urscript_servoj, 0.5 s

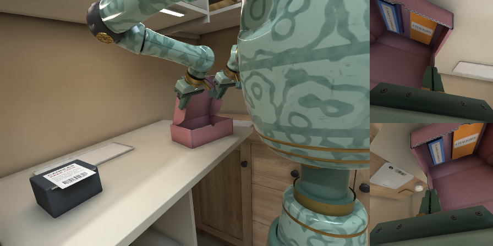R joints 85 25 -107 114 60 -91 128, 478 -58 1030, 64 6 -77, -5 100 3, 2. L joints 87 33 -113 123 64 -102 149, 448 142 1022, 63 12 -77, -24 97 -4, 2. Torso joints 446. Base. Camera -232 472 1145, 87 -43 -25, -46 -88 -10
servoj([1.4805, 0.4279, -1.8757, 1.9820, 1.0512, -1.5815, 2.2324]) # right
rq_move(250) # right
servoj([1.5110, 0.5753, -1.9725, 2.1461, 1.1163, -1.7838, 2.6022]) # left
rq_move(250) # left
set_torso([0.446])
set_base([0.000, 0.000, 0.0000])

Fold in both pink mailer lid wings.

servoj([1.3663, 0.4515, -1.9368, 2.0656, 0.7505, -1.6927, 2.3971]) # right
rq_move(202) # right
servoj([1.3579, 0.5558, -2.0057, 2.1925, 0.8991, -2.0057, 2.7824]) # left
rq_move(255) # left
set_torso([0.447])
set_base([0.000, 0.000, 0.0002])
